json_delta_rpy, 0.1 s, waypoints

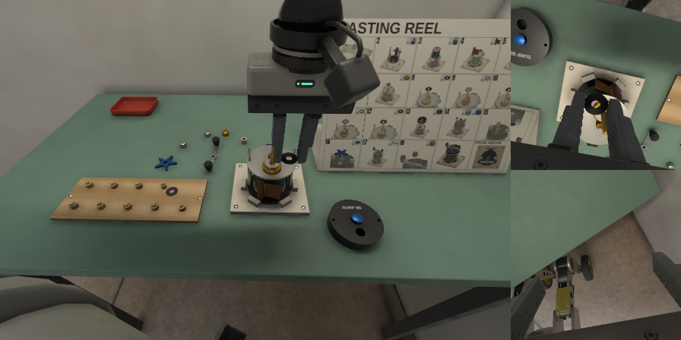R 400 -357 1075, 0 0 -100, 0 -100 0, 110. L 344 70 1008, 0 0 -100, -36 93 0, 23. Base. Head 22 45. Camera 115 30 1203, 65 26 -71, 37 -93 0

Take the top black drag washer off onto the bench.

{"right": {"position": {"x": 0.1, "y": 0.3, "z": -0.7}}, "left": {"position": {"x": -37.3, "y": -41.5, "z": -60.0}, "rotation": {"roll": 0.2, "pitch": -0.1, "yaw": 0.6}, "grip": 0.12}, "base": {"forward": -0.2, "left": 0.0, "turn_left": 0.0}}
